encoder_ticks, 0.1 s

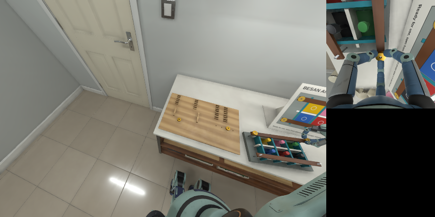R joints 43 52 56 7 66 -23, 462 -452 885, 0 -1 -100, 92 -38 0, 18, tips 0 -16 146, 15 8 146, -15 9 146. Torso joints 239. Base. Head 19 58. Camera 40 233 1473, 51 18 -84, 33 -94 0
2539,2637,2682,2124,2794,1787,18,0,-16,146,15,8,146,-15,9,146,239,0,0,2048,2268,2703

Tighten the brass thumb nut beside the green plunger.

2542,2635,2684,2128,2792,2099,3,0,5,134,-13,-6,127,11,-8,127,239,0,0,2048,2268,2703
